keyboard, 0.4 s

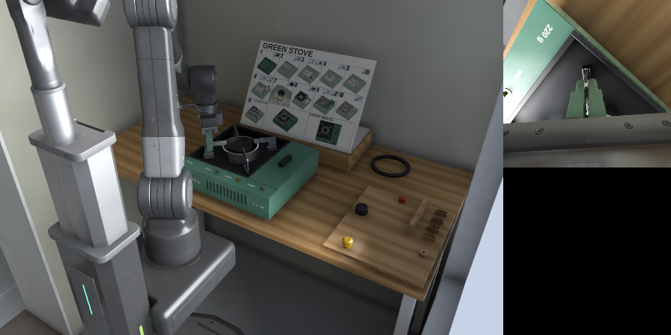R -140 721 1227, 0 100 -1, -21 1 98, 3. Base. Camera 829, -1 55 84, 100 1 0

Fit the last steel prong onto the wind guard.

> f6 x3
